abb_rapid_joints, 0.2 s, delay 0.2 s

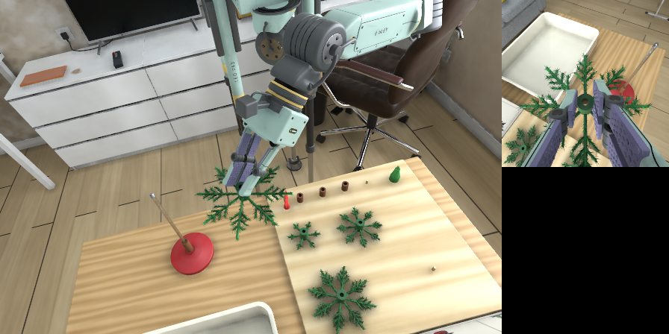R joints -49 106 70 109 67 58 0, 722 -225 321, 29 -64 -71, -91 -41 0, 18. Torso joints 614. Camera 1044 -230 718, -66 5 -75, 25 96 -15
MoveAbsJ [-48.8,106.3,70.1,108.9,67.4,57.9,0.4], vmax, fine, tool0;
g_MoveTo 18.5;
Set_torso [613.6];

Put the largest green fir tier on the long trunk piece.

MoveAbsJ [-35.0,106.2,69.2,102.4,62.8,61.2,8.4], vmax, fine, tool0;
g_MoveTo 0.1;
